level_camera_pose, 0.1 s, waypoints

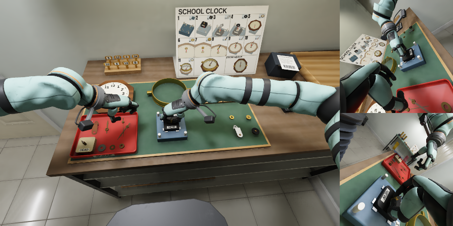R 7 463 294, -9 99 4, -100 -9 -4, 0, tips 15 28 91, 16 44 92, 5 37 53. L -141 412 279, 1 100 1, -82 1 -58, 18, tips 14 -18 90, 14 -61 91, 5 -37 62. Base. Head -5 46. Camera 521, 1 81 58, 100 -1 0
R502616324491599504400491496000t500500500i500500500m500500500 L465603320501600501418501442018t500500500i500500500m500500500 B500500500 E500500

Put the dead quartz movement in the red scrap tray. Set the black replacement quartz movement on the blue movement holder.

R502615324492600504400492496003t500497500i500503500 L465603320500600501418501443018i499500500m500500499 E501500
